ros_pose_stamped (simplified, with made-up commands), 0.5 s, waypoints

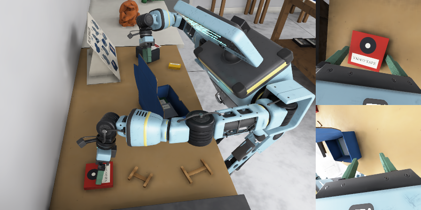R 362 -399 145, 13 52 -84, 0 -85 -53, 64. L 752 119 33, 30 12 -95, -24 -95 -20, 110. Base. Camera 781 694 841, -31 -69 -66, -92 39 3
right_pose: {position: {x: 0.3616, y: -0.3991, z: 0.1445}, orientation: {x: -0.960, y: 0.015, z: -0.062, w: 0.274}}
right_gripper: {position: 0.0637}
left_pose: {position: {x: 0.7523, y: 0.1190, z: 0.0334}, orientation: {x: -0.977, y: 0.135, z: -0.142, w: 0.083}}
left_gripper: {position: 0.1095}
base: {forward: 0.0000, left: 0.0000, turn_left: 0.000}

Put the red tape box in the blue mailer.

right_pose: {position: {x: 0.3616, y: -0.3990, z: 0.1448}, orientation: {x: -0.960, y: 0.015, z: -0.062, w: 0.274}}
left_pose: {position: {x: 0.7558, y: 0.1307, z: 0.0184}, orientation: {x: -0.983, y: 0.124, z: -0.137, w: -0.012}}
base: {forward: -0.0001, left: 0.0000, turn_left: 0.000}
